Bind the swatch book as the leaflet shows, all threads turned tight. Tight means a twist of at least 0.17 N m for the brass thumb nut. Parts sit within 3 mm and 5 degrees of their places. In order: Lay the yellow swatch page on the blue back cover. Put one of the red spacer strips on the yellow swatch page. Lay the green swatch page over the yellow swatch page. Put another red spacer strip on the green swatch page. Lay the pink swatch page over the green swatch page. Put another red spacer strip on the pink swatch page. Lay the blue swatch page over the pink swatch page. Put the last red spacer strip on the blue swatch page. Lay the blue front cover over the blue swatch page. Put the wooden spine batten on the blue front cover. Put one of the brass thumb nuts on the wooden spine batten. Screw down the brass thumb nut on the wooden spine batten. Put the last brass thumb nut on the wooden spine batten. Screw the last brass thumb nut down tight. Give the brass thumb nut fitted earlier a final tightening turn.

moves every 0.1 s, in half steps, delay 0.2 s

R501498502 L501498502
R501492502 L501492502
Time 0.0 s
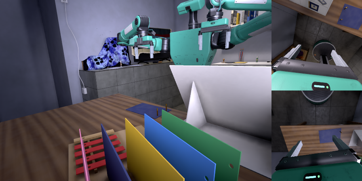C514 R513510495500600501576500435110e476468578 L598503442501600500424500565110e690460437

R501480502e501484497 L501480502e496482499
R501466504e499468498 L499466504e496466499
R501462504e499464498 L499462504e495462497
R501472504e499474498 L501472504e495472497
hold
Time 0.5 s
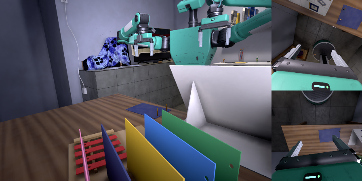C514 R513505495500600501576500435110e476464578 L598498442501600500424500565110e690456437

hold
hold
hold
hold
B501500500
B504499503
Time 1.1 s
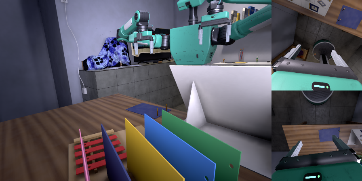C514 R513503495500600501576500435110e476461578 L598496442501600500424500565110e690453437

B510497507
B518496511
B525494514
B531493518
B537491522
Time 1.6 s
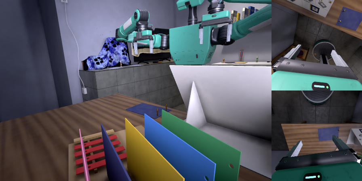C514 R512502491500600500577500436110e473461573 L598496439501600500422500563110e689453436

B542490526
B547490528
B551489531
B554488532
L501498502 B556488534
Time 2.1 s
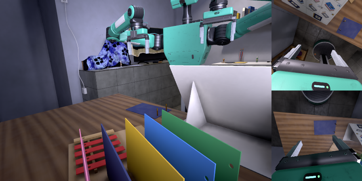C514 R503503465500600501583500444110e454461540 L593496422501600500417501556110e684452426

B558488535
B560487536
B560487537
B559487536
B557487534
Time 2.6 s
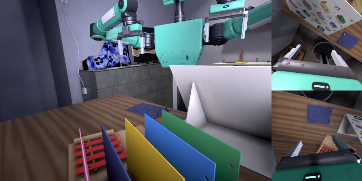C514 R495503430500600501589500455110e436461497 L590496399501600501410500544110e680452415

B556488533
B552489532
B549489530
B544490527
B538491523
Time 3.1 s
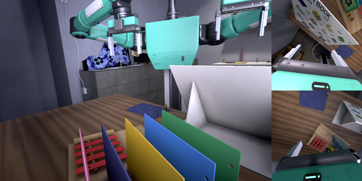C514 R491503398500600501594500466110e427461463 L589496378501600501406500534110e677452406

B533492519
B527494516
B521495513
B514497509
B507498505
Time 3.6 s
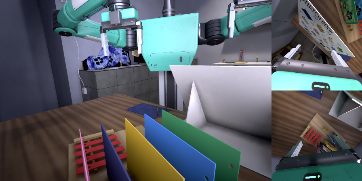C514 R491503374500600501597500474110e421460432 L590496363501600501403500525110e676452398

hold
hold
R499498503
hold
hold
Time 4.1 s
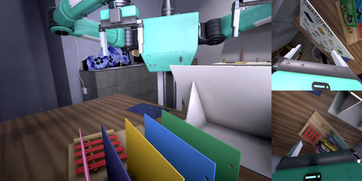C514 R492503371500600501597500475110e421460429 L591496361501600501403500524110e676452397

hold
hold
R499498503500502500460 L499500509
R499504498497508499460 L496514527505504503500
R498510494497516499460 L495530550512508505500
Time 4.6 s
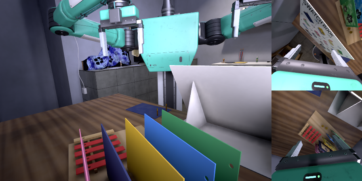C514 R492503371500600501597500475110e421461429 L591496361501600501403500524110e676453397

R499516490497526497500 L495550569517510507500
R498518486496534495500 L492562580522512510500
R497522484494536495460 L491570585525514511500
R497522484495536497470 L491570585525516511500e514534506
R497522484494538495500 L491570585525516511500e512534505
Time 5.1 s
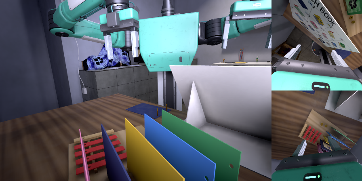C514 R491506368502600498591498458070e420462429 L590506374496599513405492531110e679458399

R497520484494538495500 L491568585525514511500e509534503
R497520484494536495500 L491566583524512509500
R499520484494536494500 L492560574522512510500
R497520484494538494500 L493546559517510507500
R497520484496538493500 L494532542512508505500
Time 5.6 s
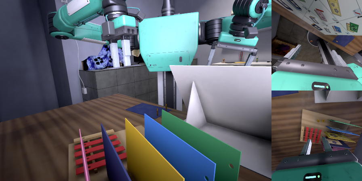C514 R491513363504600492568491428040e420466429 L587527399489592537412474540110e683470400

R499518484496536493500 L497516524507504502500
R498518482496536493500
R500518481494538494500
R499518484496538493500
R501516483496536493500e501508497
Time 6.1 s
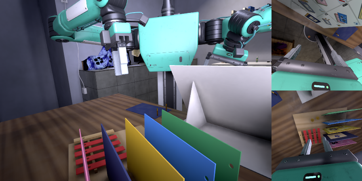C514 R491518358506599487542485411040e419469429 L587533406488588545415468542110e683473400

R500514481496536493500e506502494
R503514482495536491500
R501514483497536490500
R500512481497538490500 L499498503
R503512482498538492500
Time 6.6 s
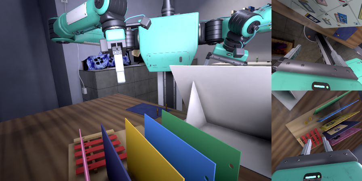C514 R491523352507598480505480402040e420471428 L587533406488589545415468541110e683473400

R505512482499536490500
R505510482499536490500
R502508480499536490500
R505510482499536492500
R505508482499536492500
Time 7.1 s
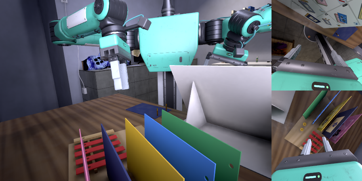C514 R492527346508597476470480407040e422474426 L586533406488589545415468541110e683473400

R504508480499536492500
R505506482501536489500
R507506481501538489500
R507504481501538491500
R507504481503536491500
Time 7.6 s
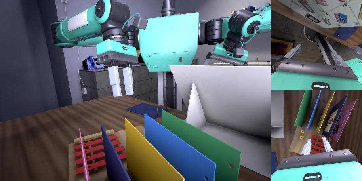C514 R493529341508596474439484422040e426476423 L587533406488589545415468542110e683473400

R507504481503536491500
R507506481503536491500
R507510481501534491500
R506516479502530493500
R505526484503518495500
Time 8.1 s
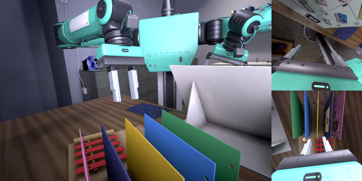C514 R495531335507596474415492448040e430478419 L587533406488589545415468542110e683473400

R505534488501508497500
R502528493
R501514497498502501500
hold
hold
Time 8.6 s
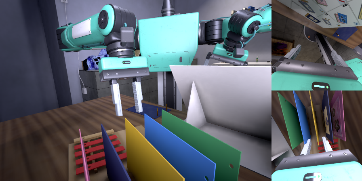C514 R496538331507597475409496458040e433482417 L587533406488589545415468542110e683473400

hold
hold
hold
R497498503
R497496505 L497498505
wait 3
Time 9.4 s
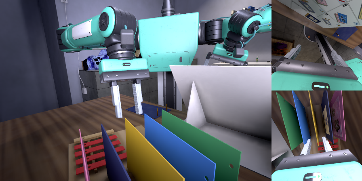C514 R496538331506596474409495459040e433482417 L586533406488589545415468541110e683473400

R497520499501500497500
R496542495503500495500
R496556495503500495500
R496554495501500496500
R496548495501500496500e508522498
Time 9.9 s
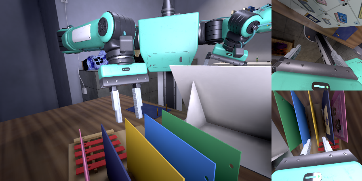C514 R496544330509597476409498459040e434486417 L586533406488589545415468541110e683473400

R497538497
R497520499
hold
hold
R499498503500500500460
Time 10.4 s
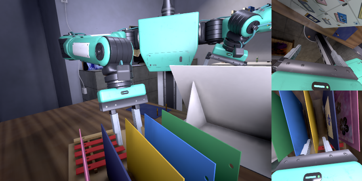C514 R495555329511597476409500458040e435490416 L586533406488589545415468541110e683472400

R499498503
hold
hold
hold
hold
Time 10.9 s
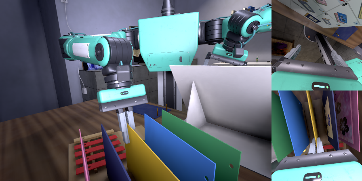C514 R495554329511597477409500458004e435490416 L586533406488589545415468541110e683472400

R499496503
R499486503
R499474503
R499470503
R499474503
R499484503
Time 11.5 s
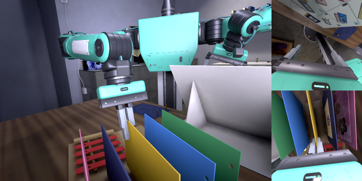C514 R495551329511597477409500458004e434488416 L586533406488589545415468541110e683472400

R499492503499500498500
hold
hold
R487488525
R475476552
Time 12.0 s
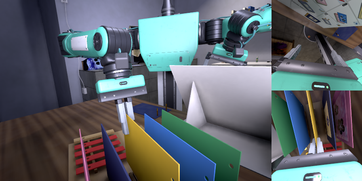C514 R495549329511597477409501458004e434487417 L586533406488589545415468541110e683472400

R463474577
R458478591
R454484599
R454486599
R454486599
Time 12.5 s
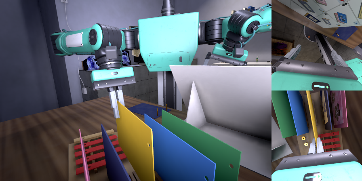C514 R486544348511596476409500459004e417484430 L586533406488589545415468541110e683472400

R456486598501500502500
R454486601
R459486601504500499500e450488581 L501498502
R473486601510500491500e459490576
R491484597518500484500e467496567
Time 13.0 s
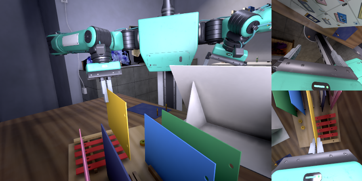C514 R475540374511597477409501459004e402482452 L586533406488588545415468541110e683472400

R510484585523500480500e480500544
R524486570528500476500
R530488562529500474500
R530486560527500473500
R529488564527500473500
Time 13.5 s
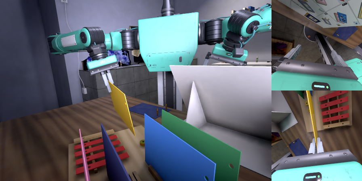C514 R477537394527596494411523461004e397482462 L586533406488589545415468541110e683473400

R526492563527500473500
R524494564527500473500
R524498564525500473500
R521500567524500471500
R519504567524500471500e489514539
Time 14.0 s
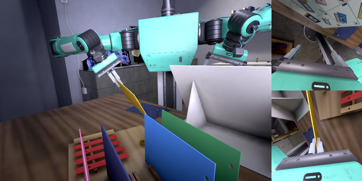C514 R484535410550585516420553471004e394485469 L586532406488589545415468542110e683473400

R515506569524498471500e493512536
R513510567524498471500
R512514570524498471500
R510516570523498472500
R506518572522496470500
